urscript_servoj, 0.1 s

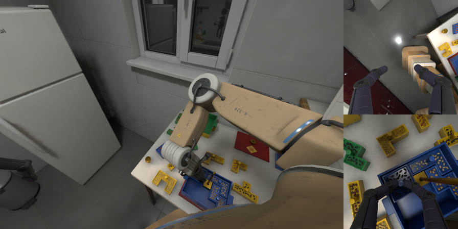R joints 87 1 -136 115 -71 -14 20, 246 -259 870, 4 -40 -92, -100 -9 0, 9, tips 0 -13 145, 0 12 146. L joints 129 38 -107 116 -84 31 -104, 341 265 1165, 0 0 -100, 0 -100 0, 59, tips 0 38 146, 0 -38 146. Torso joints 605. Base. Head -26 43. Camera 91 -35 1480, 66 -32 -68, -44 -90 0
servoj([1.5212, 0.0106, -2.3805, 2.0073, -1.2457, -0.2488, 0.3458]) # right
rq_move(238) # right
set_thumb([0.000, -0.013, 0.145]) # right
set_index([0.000, 0.012, 0.146]) # right
servoj([2.2585, 0.6579, -1.8718, 2.0294, -1.4597, 0.5326, -1.8227]) # left
rq_move(135) # left
set_thumb([0.000, 0.038, 0.146]) # left
set_index([0.000, -0.038, 0.146]) # left
set_torso([0.605])
set_base([0.000, 0.000, 0.0000])
set_head([-0.4502, 0.7502])

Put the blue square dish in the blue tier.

servoj([1.4964, 0.0093, -2.3934, 1.9756, -1.2350, -0.2662, 0.3261]) # right
rq_move(255) # right
set_thumb([0.000, 0.002, 0.139]) # right
set_index([0.000, -0.008, 0.136]) # right
rq_move(134) # left
set_thumb([0.000, 0.039, 0.146]) # left
set_index([0.000, -0.038, 0.147]) # left
set_base([0.000, 0.000, 0.0003])
